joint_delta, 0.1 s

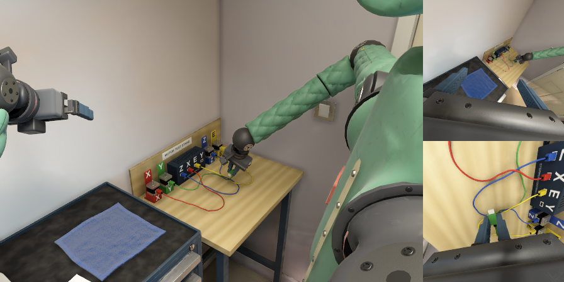R joints 8 89 -47 109 44 -48 -33, 549 -715 103, 30 -27 -91, 92 -18 35, 15. L joints 58 29 -38 120 -101 76 7, 697 -34 609, 23 -79 -57, -93 -35 11, 110. Torso joints 901. Base. Camera 174 443 887, 33 -82 -47, -93 -37 -1

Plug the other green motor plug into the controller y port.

R505493509484502497578485 B500500500
